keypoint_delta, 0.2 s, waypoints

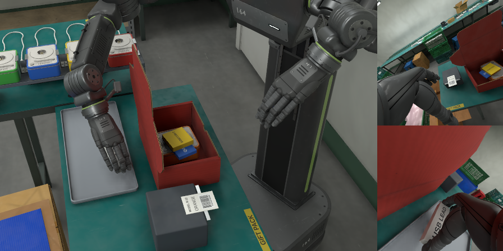R -180 808 838, 6 100 1, 52 -3 -85, 81, tips 13 -11 102, 18 88 104, 3 87 106, -11 82 102, -23 81 89. L 175 569 723, -10 98 15, 85 0 52, 81, tips 13 10 103, 18 -89 104, 3 -90 105, -11 -90 102, -24 -88 86. Base. Camera 852, -1 65 76, 100 1 0

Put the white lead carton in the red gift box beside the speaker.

R500489500504499492495500507t499506501i500489503m500497500r500500500l500500500 L500500501499501499500500498 B501499500
